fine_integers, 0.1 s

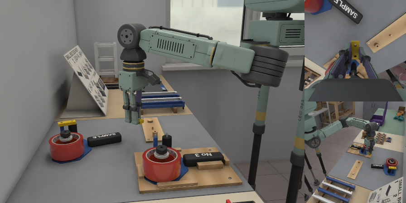R 702 148 110, 1 0 -100, -66 -75 0, 19. Base. Camera 758 939 406, -13 -95 -30, -99 14 -1
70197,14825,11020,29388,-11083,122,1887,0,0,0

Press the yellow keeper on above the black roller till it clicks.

66863,19003,12020,30658,-6608,20,943,1,5,0
